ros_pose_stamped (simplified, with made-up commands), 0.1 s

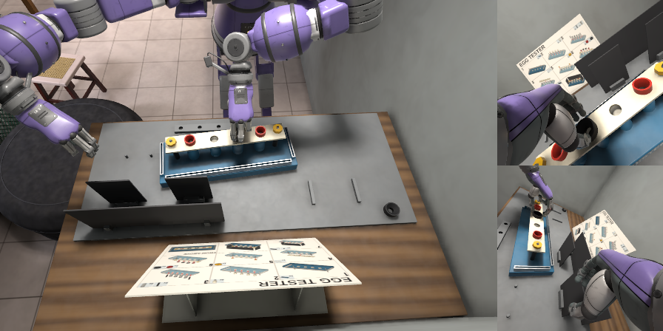R 569 -441 233, 0 0 -100, 54 84 0, 38, tips 15 20 124, 24 73 126, 6 74 125, -10 40 66. L 483 -61 155, 0 0 -100, -100 0 0, 34, tips 15 -26 124, 25 -75 127, 7 -74 127, -10 -40 66. Base. Camera 969 -68 797, -49 4 -87, 7 100 1
right_pose: {position: {x: 0.5691, y: -0.4412, z: 0.2330}, orientation: {x: 0.279, y: 0.960, z: -0.001, w: 0.000}}
right_gripper: {position: 0.0384}
right_thumb: {thumb_x: 0.0147, thumb_y: 0.0200, thumb_z: 0.1240}
right_index: {index_x: 0.0239, index_y: 0.0733, index_z: 0.1255}
right_middle: {middle_x: 0.0062, middle_y: 0.0735, middle_z: 0.1253}
right_ring: {ring_x: -0.0103, ring_y: 0.0400, ring_z: 0.0662}
left_pose: {position: {x: 0.4827, y: -0.0611, z: 0.1549}, orientation: {x: -0.707, y: 0.707, z: 0.000, w: 0.003}}
left_gripper: {position: 0.0337}
left_thumb: {thumb_x: 0.0153, thumb_y: -0.0258, thumb_z: 0.1242}
left_index: {index_x: 0.0252, index_y: -0.0751, index_z: 0.1271}
left_middle: {middle_x: 0.0069, middle_y: -0.0739, middle_z: 0.1271}
left_ring: {ring_x: -0.0097, ring_y: -0.0404, ring_z: 0.0660}
base: {forward: 0.0000, left: 0.0000, turn_left: 0.000}

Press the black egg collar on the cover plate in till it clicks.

right_pose: {position: {x: 0.5689, y: -0.4411, z: 0.2334}, orientation: {x: 0.279, y: 0.960, z: -0.001, w: 0.001}}
right_gripper: {position: 0.0386}
right_thumb: {thumb_x: 0.0141, thumb_y: 0.0197, thumb_z: 0.1247}
right_index: {index_x: 0.0241, index_y: 0.0738, index_z: 0.1255}
right_middle: {middle_x: 0.0063, middle_y: 0.0741, middle_z: 0.1252}
right_ring: {ring_x: -0.0103, ring_y: 0.0400, ring_z: 0.0663}
left_pose: {position: {x: 0.4830, y: -0.0609, z: 0.1566}, orientation: {x: -0.707, y: 0.708, z: 0.001, w: 0.002}}
left_gripper: {position: 0.0465}
left_thumb: {thumb_x: 0.0147, thumb_y: -0.0177, thumb_z: 0.1242}
left_index: {index_x: 0.0242, index_y: -0.0771, index_z: 0.1251}
left_middle: {middle_x: 0.0059, middle_y: -0.0789, middle_z: 0.1251}
left_ring: {ring_x: -0.0097, ring_y: -0.0405, ring_z: 0.0660}
base: {forward: -0.0001, left: 0.0000, turn_left: 0.000}
